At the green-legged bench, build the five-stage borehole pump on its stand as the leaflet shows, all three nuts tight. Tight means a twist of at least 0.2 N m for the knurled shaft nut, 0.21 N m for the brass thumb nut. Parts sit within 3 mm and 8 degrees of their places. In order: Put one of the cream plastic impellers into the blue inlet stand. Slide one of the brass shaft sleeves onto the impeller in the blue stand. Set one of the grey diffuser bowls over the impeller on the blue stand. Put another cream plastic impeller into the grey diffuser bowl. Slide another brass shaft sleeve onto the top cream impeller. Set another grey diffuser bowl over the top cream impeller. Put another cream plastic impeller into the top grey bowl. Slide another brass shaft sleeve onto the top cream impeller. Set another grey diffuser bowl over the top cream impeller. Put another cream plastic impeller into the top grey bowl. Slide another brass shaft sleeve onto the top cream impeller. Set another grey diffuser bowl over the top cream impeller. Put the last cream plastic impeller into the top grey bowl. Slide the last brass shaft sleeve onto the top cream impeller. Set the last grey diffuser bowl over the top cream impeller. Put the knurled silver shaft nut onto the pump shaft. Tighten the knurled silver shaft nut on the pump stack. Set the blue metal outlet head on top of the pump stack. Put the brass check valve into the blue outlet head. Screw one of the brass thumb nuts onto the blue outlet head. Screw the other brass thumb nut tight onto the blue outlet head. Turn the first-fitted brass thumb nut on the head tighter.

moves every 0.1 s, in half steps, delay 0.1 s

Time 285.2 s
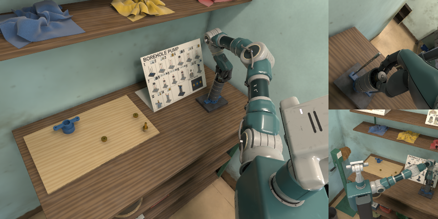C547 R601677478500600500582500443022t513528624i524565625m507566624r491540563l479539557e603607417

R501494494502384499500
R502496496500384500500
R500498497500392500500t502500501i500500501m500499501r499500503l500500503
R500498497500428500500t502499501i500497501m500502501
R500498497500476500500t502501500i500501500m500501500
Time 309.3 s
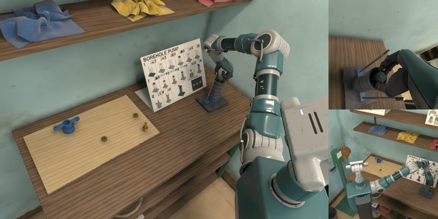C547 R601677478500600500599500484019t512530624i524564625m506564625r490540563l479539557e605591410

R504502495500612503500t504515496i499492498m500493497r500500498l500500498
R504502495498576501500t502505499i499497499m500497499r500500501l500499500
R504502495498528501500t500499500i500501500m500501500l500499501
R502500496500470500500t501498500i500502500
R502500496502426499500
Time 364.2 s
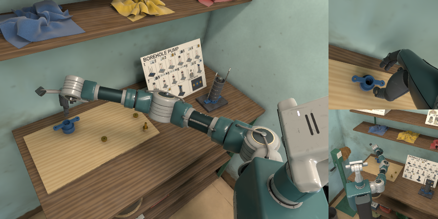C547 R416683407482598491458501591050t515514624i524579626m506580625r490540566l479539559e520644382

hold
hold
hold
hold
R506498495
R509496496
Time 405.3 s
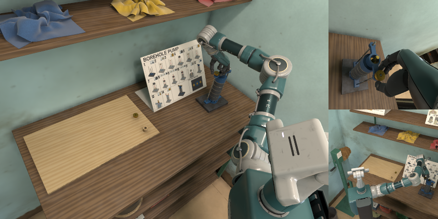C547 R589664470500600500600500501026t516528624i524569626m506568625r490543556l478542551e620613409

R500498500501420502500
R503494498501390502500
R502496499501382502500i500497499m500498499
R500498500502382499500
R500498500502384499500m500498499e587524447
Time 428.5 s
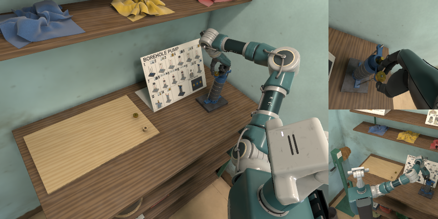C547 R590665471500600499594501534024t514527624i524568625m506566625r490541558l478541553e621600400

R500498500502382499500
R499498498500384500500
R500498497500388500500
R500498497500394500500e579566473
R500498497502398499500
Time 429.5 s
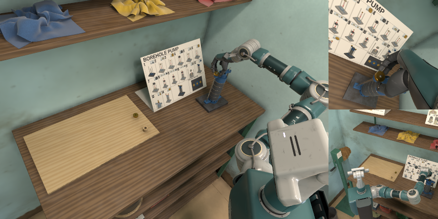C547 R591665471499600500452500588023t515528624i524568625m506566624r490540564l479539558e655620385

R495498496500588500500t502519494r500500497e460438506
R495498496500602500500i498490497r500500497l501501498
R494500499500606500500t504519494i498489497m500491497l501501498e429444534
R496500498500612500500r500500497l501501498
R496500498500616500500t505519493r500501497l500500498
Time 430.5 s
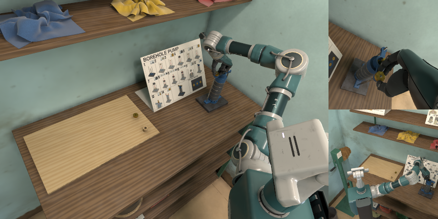C547 R590664470500600500594500533019t513530623i524566625m506564625r490541557l479541552e622601401

R500500497500526500500t500499500i500501500m500501500l500499501e470498509
R500500497500468500500i500501500m501501500r500499501e502474482
R500500497500422500500t501499500i499502500m500501500e543476467
R500498497500394500500
R503496498500386500500e592502453
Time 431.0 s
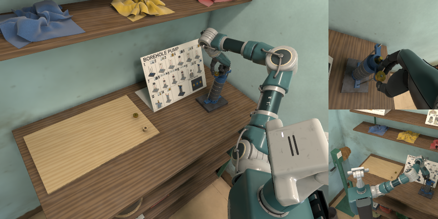C547 R590665471500600500596500527023t513528624i524568625m506566625r490541558l478540553e619600401

R503496498502384499500
R500498497500384500500i500498500
R500498497500388500500
R502498499501392502500
R500498497501396502500e572574480
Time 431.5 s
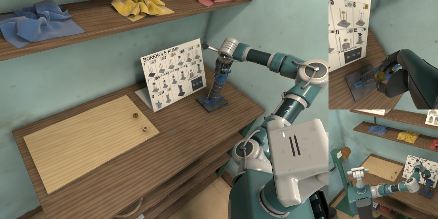C547 R590665470500600499528501596024t514528624i523568625m506566625r490541558l478540552e642603388

R502498499503400500500
R499498498502412499500t501504500m500499500r500499508l501499507
R498498497502446499500t502512497i500494498m500495498r500500506l501499505
R498500497500488500500t503520494i499490497m500491497r500501502l501500501
R496500498500540500500t502516495i499492498m500493498r500500497
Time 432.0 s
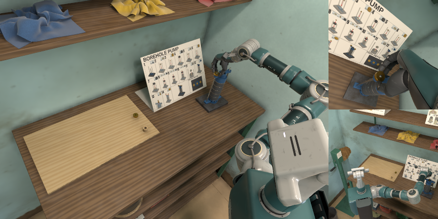C547 R591665471500600500453500588022t515529624i523567625m506565624r490540563l479539557e655620385

R495498496500578500500t501513497m500495499r500500497e465440503
R495498496500598500500r500500497l500500498e450440516
R494500499500604500500t502514496i499492498m500494498l500500498
R497500500500610500500t503516495i499491498m500492497r500501497l500501498
R497500500500614500500t504519494i499491498m500491497l500501498
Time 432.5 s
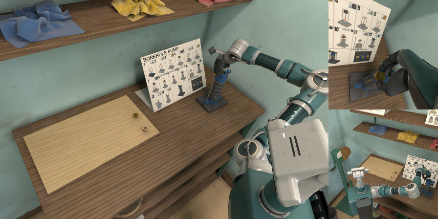C547 R590665470499600499513501599020t513530624i524566625m506565625r491541559l479540554e647607387

R497502500500616500500t504520493i498490497m499491496r499501498e406482561
R497502500499618498500l500501498
R499502498497618500500r499501499
R500502497497618500500t504519494i499492498m500492497
R499502496497590500500t502509498i500496499m500496499
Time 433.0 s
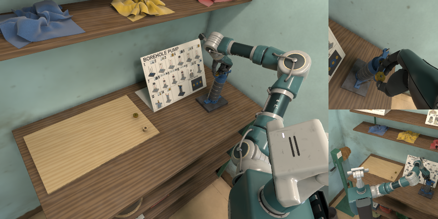C547 R590665471499600500591500541019t513530624i523565625m505564624r490542557l478542551e624601400

R501502494499548498500t500499500i501500500m501500500r500499500l500499501
R502502496500516500500i500501500m500501500e481504508
Rt500499500i499501500m500501500
Ri499501500
hold
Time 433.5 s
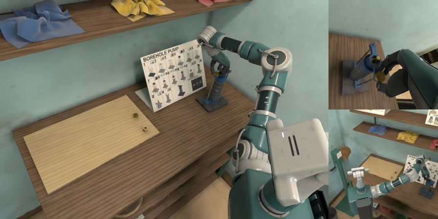C547 R590665471500600500600500500023t513528624i524567625m506565624r490541557l478541552e615603405

Rt501501500
R500498497500472500500e509486489
R500498497500428500500
R502494496500394500500
R502496496500384500500
R502496496501384502500i500499500
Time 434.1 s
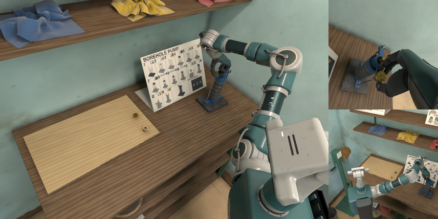C547 R590665471500600500595500532024t514528624i523568625m506567625r490541557l478541552e622599399

R502498499501384502500
R502498499503386500500
R500498497502390499500
R500498497502394499500
R500498500500398500500e563588494
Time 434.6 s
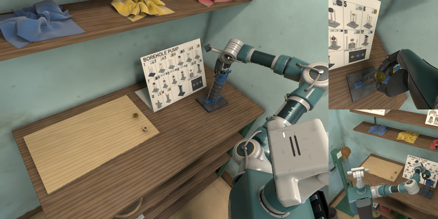C547 R590665470500600499513501599024t514528624i524568625m506566625r490541557l478541552e645604386

R499500498501408502500t501502500i500501500m501501500r500499509l501498508
R498500497501438502500t502507498i500497499m500498499l501498507
R498500497502478499500t502516496i499493498m500494498r500500504l501500504
R498498497499532498500t502522492i499489497m500490496r500501497l501501498
R496498498499572498500t502520493m500491497r500500497e467436499
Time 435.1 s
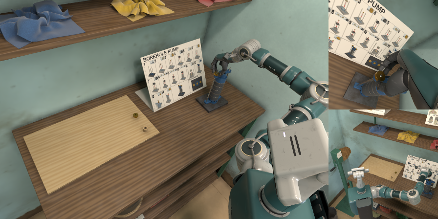C547 R591665471499600500452500588021t515530624i524567625m506566624r490540564l479539558e655620385

R496498498500596500500i499489497r500500497l501500498e453432510
R496498498500604500500r500500497l500500498
R496498501500608500500m499491497l500500498
R496498501500612500500r500501497l500500498e409458548
R497500500500616500500t503520493l500501498
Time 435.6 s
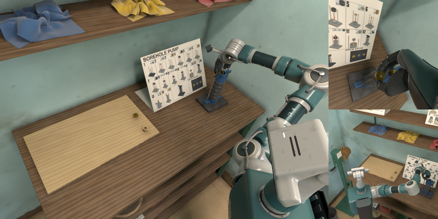C547 R590665470499600499528501596019t514531624i525566625m506565624r490541559l479540554e642603388

R499500498500618500500
R499500498499618498500i498491498r500501498
R500500497499618498500l500501499
R500502497498598501500t502512497i499495499m500495499r500500499
R502502496498556501500t500501500i500499500m500499500r500500501l500500501
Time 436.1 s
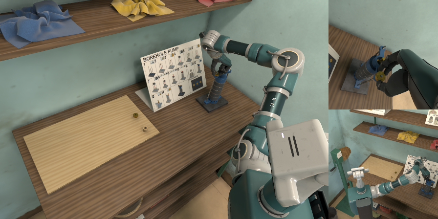C547 R590665471500600500597500525019t514531624i524566625m505564624r490542557l478541552e619601402

R502500496498500501500t500499500i500501500m500501500l500499501
R502500496500440500500t501499500r500500501
R502498496500400500500
R502496496500386500500
R502496496500384500500
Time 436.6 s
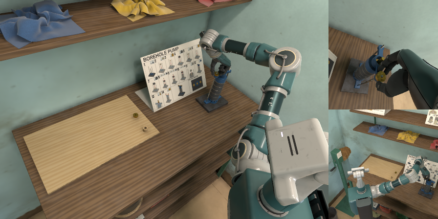C547 R590665471500600500593500538024t514528624i524567625m505566625r490542558l478540552e622600400

R500498497500384500500
R502498499500384500500
R502498499501388502500t499502499
R502498499501394502500
R502498499501400502500
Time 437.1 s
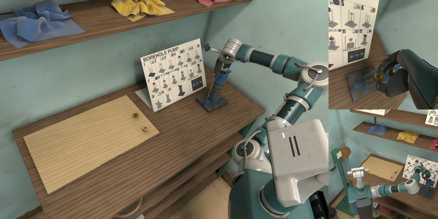C547 R590665470500600499516501599024t514528624i524567625m505566625r490542558l478540552e645604387

R499498498500404500500t501500500m501501500r500499507l501499506
R499500498503432500500t502508498i499495499m501497499
R496500498500468500500t503517496i499491498m500493498r500500503l501500503
R496498495500520500500t502519494i498490497m500491497r500500497l501501498e492488503
R495498496500566500500t501513496i499493498m500495498r500500497
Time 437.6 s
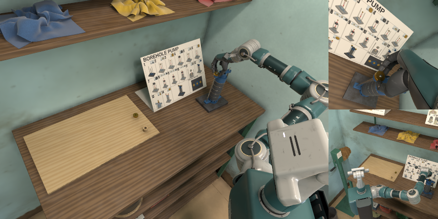C547 R591665471499600500452500588021t515530623i524567625m506565624r490541564l479539558e655619385

R495500496500594500500t502514496i499492498m500495498r500500497l500500498e456432507
R495500496500602500500t503512497r500500497l500500498
R494500499500606500500t503515496i498491498m500493498l500500498e427448536
R496500501500612500500t504517494i498490497m500492497r500501497l500501498
R496500501500616500500t504519494i498489497m500492497l500501498
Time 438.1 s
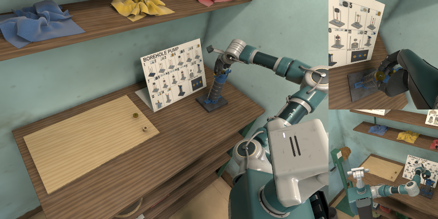C547 R591665470499600499524501597019t513531623i524566625m506565624r490541559l479540554e644604387

R497502500499618498500i499490497
R497502500499618498500t505520493r499501499l500501499
R499502498499618498500t506520493l500501499
R499502498498604501500t504513496i499494498m500495498
R500502497498566501500t501503500i499499500m500499500r501500500l500499500
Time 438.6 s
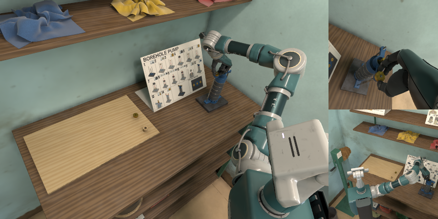C547 R590665470500600500596500529019t512531623i524565625m506564624r490542556l478542551e620601401

R500502497498528501500t500499500i500501500m500501500
R502502496t500498500i500501500m500501500
Rt501499500i500501500
hold
hold
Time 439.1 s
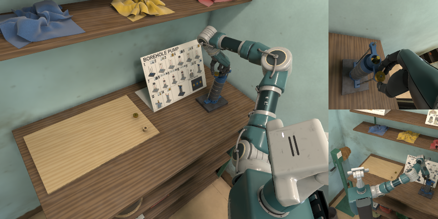C547 R590665471499600500600501500023t511528624i524567625m506566624r491542556l478541551e615603405

R495482494500498500500e484484495
R486470488502494499500t501501500e475468486
R455476476503484500500e475470486
R423498465504474502500t501499500r499499502l501500501e479486495
R406516459506466501500t502498500m500501500r500497503l501499504e480496502
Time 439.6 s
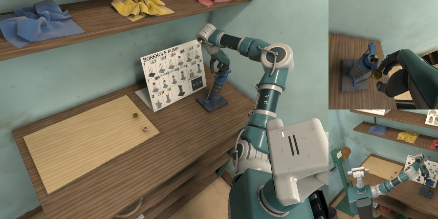C547 R586661469500600501600500505023t512529624i524568625m506566624r491542556l478541551e612598402

R402528457507464500500t502495501i499501500m500504501r499499506l500499503
R407538456507464503500t502494501i499504501m500506501r500499504l500499505
R411544456508464504500i500504500r500500503
R414550456508462504500r500500502l501499504
R417554457508462504500i500501500r500500502
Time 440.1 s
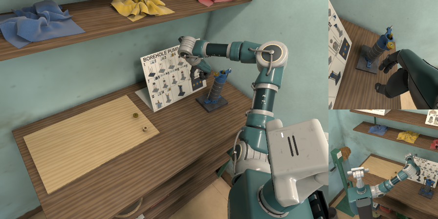C547 R562669459498600506594500535033t515523625i524571626m506571625r490540562l478539557e606597403

R420558457506464505500r500500502
R419558460505464506500r500500502l500500501
R420558464504464505500r500500502
R417558467502464503500
R413554469500466500500
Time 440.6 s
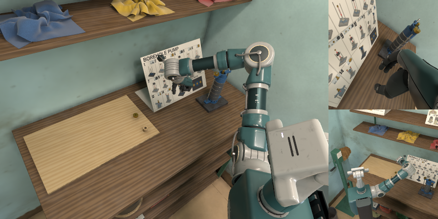C547 R540684449492599510577500563035t515522625i524572626m506572625r490540565l479539559e597602408

R407546471496466498500
R406542472494466495500
R404538473495466494500
R403536471495466494500
R402536470495466494500
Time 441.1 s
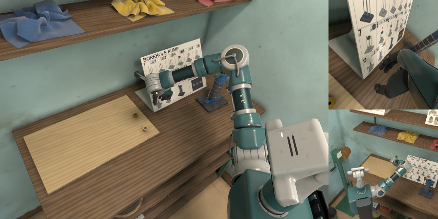C547 R516696442494600505555500584035t515522625i524572626m506572625r490540566l479539560e578608411

R405534470495466494500
R411532473498470494500
R430524479499476496500
R454516484498482497500
R479504491
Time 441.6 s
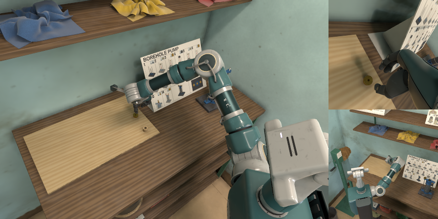C547 R493706436500600500530500595035t515522625i524572626m506572625r490540566l479539560e556612405

hold
hold
R502498499
R502500499
R502512499
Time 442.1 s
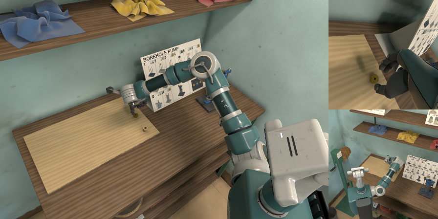C547 R490706435500600499527501596035t515522625i524572626m506572625r490540566l479539560e554613405

R504524499503500500500
R504534499
R504536499
R504532499
R504524499
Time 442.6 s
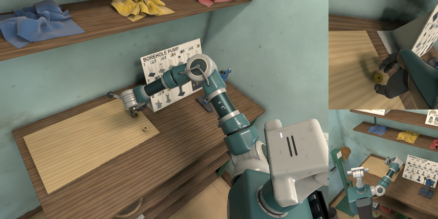C547 R491714435500600500527500596035t515522625i524572626m506572625r490540566l479539560e551616405

R503514498
hold
hold
Rt500504500i500496500m500497500
Rt500506500i500494500m500495500
Rt500506500i500494500m500495500
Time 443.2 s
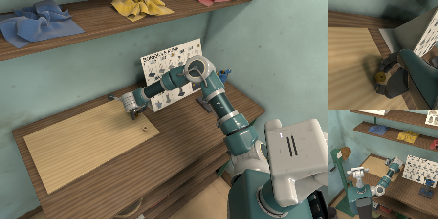C547 R491717435500600500527500596034t515523625i524571626m506571625r490540566l479539560e550617405

Rt500506500i500494500m500495500
Rt500505500i500494500m500495500
Rt500502499i500498499m500499499
Rt500506498i499497499m500498499r500500499l500500499
Rt501511497i499496498m500496498r500500497l501500497
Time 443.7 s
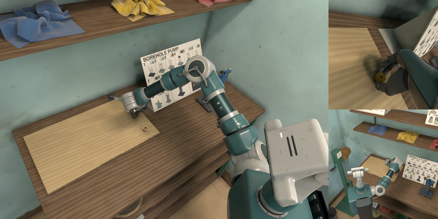C547 R491717436500600500527500596022t515528625i524564626m506566626r490540566l479539560e550617405

Rt501513496i499495498m500495498
Rt501511497r500500497
Rt501511497i499494499m500494498r500500497l501500497
hold
Rr500500497
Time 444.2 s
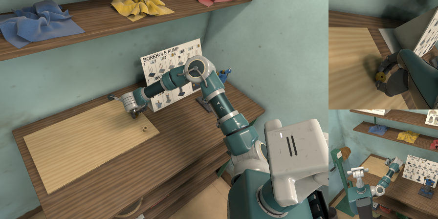C547 R491717435500600500527500596021t515530624i524565625m507566625r490540562l479539556e550617405

Rr500500497l500500498
hold
hold
R502496499m499494498r499501498l500501499
hold
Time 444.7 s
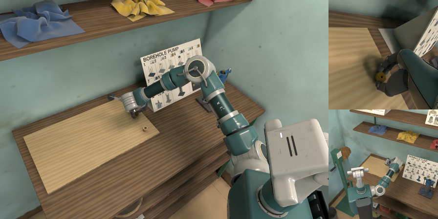C547 R491717435500600500527500596021t515529624i524564626m507566625r491540558l479539553e550617405

hold
R503498498r500502499l500501499
hold
R503488498
R503468498
R513446501500498500500r500501499l500501499
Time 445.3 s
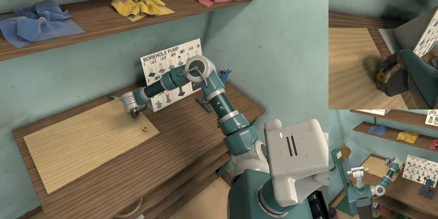C547 R491716436500600500527500596021t515530624i524564626m506566625r490542556l478541551e551617405

R530428508500496500500e556472516
R554424520500492500500
R574430531500490500500
R586436534500488500500
R589440534502488499500
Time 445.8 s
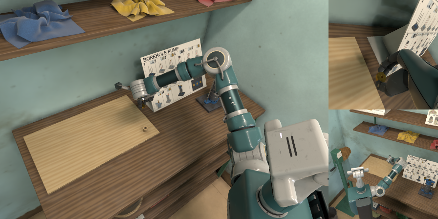C547 R501700440500600500522500598021t515530624i523564626m506566625r490543556l478542551e568610409

R589440534502488499500
R586440534502488499500
R588440533500488500500e606486490
R588440533502488499500
R588436533502488499500
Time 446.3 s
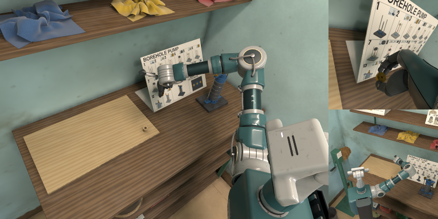C547 R523685449499600500511500599021t515530624i523564626m506566625r490543556l478542551e598608411

R588436533502488499500
R589438534502488499500
R589438534499488498500
R587438536499488498500
R587438536502488499500
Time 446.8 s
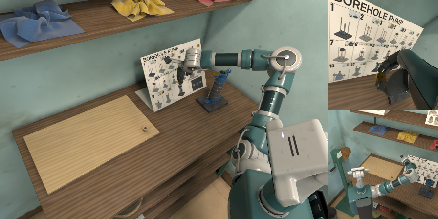C547 R546670458500600500500500600021t515530624i523564626m506566625r490543556l478542551e620600400

R589440534502488499500
R591444533502488499500
R592452535500488500500
R593462536500488500500e561544488
R594474538500490500500e555554495
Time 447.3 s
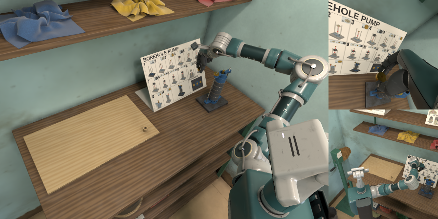C547 R569656467500600500489499599021t515530624i523564626m506566625r490543556l478542551e637600390

R594486538500490497500
R593492536500492497500
R592494535502492499500
R590498536502492499500
R589498537502492499500
